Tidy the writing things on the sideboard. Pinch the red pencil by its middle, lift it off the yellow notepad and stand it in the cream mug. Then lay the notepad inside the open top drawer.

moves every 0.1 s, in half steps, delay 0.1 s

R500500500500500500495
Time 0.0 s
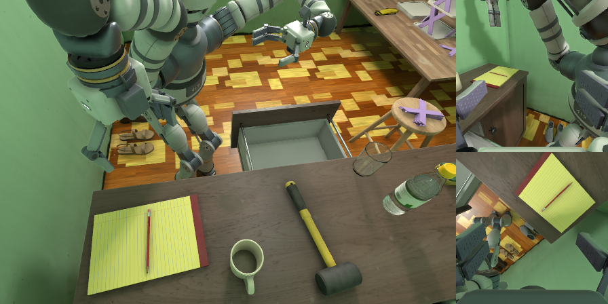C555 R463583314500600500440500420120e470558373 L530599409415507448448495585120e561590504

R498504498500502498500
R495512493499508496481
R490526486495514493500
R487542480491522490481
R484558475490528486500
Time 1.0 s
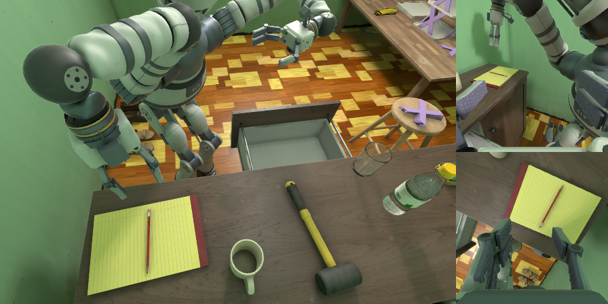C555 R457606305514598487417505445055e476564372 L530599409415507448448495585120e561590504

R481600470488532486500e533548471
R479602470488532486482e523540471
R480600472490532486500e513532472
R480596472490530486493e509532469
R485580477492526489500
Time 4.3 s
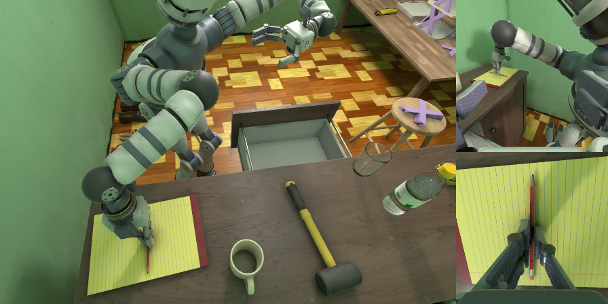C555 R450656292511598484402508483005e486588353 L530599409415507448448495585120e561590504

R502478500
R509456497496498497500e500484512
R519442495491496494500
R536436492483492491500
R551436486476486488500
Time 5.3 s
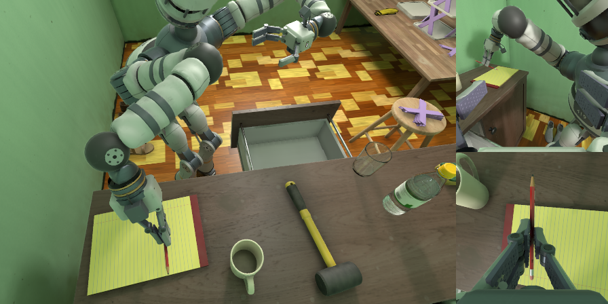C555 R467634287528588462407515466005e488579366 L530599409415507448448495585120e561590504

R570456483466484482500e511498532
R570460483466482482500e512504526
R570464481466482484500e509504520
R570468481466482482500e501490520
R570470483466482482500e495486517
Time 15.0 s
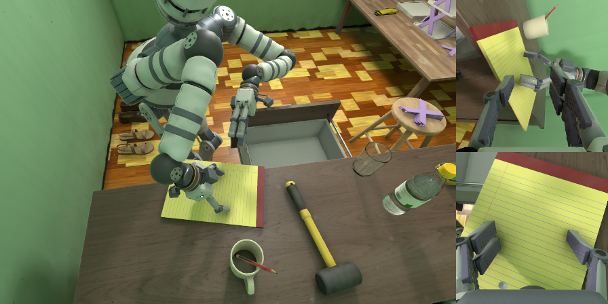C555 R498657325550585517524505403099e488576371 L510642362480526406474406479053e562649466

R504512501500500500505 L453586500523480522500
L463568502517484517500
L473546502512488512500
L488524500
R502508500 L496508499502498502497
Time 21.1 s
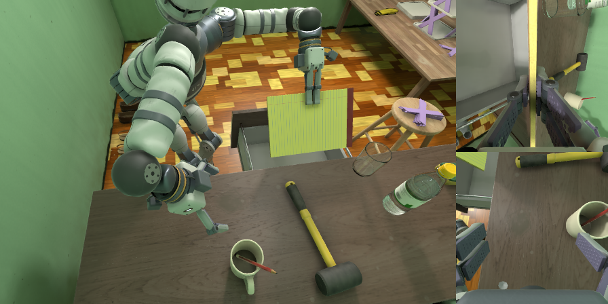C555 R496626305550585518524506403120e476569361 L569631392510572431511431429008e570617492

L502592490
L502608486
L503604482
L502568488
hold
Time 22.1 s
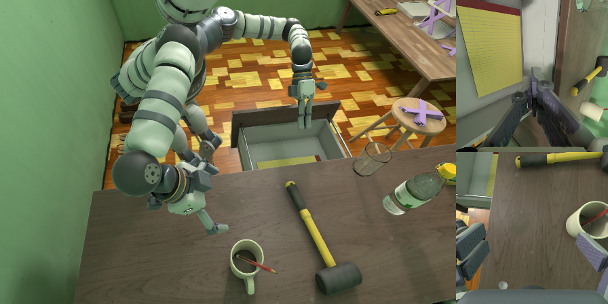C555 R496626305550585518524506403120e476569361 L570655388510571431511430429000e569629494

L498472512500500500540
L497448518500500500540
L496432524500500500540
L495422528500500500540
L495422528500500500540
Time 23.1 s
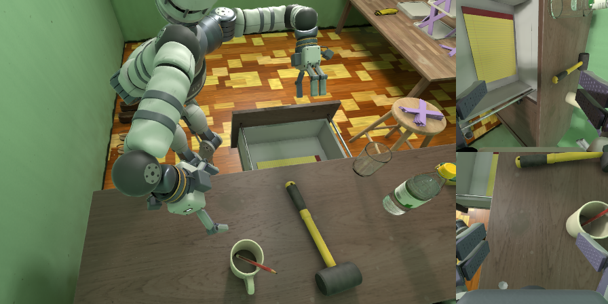C555 R496626305550585518524506403120e476569361 L568631397511571431511430430120e568617498

hold
hold
hold
hold
hold
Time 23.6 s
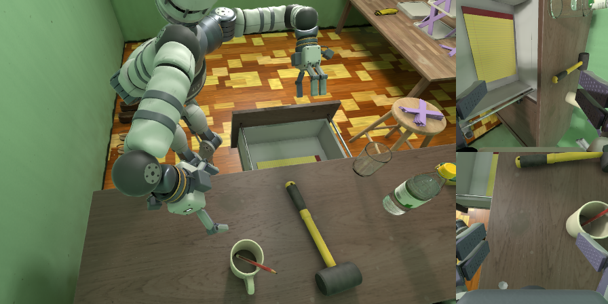C555 R496626305550585518524506403120e476569361 L568631397511571431511430430120e568617498

hold
hold
hold
hold
hold
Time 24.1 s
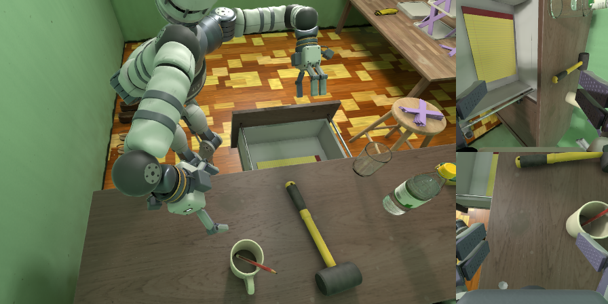C555 R496626305550585518524506403120e476569361 L568631397511571431511430430120e568617498

done
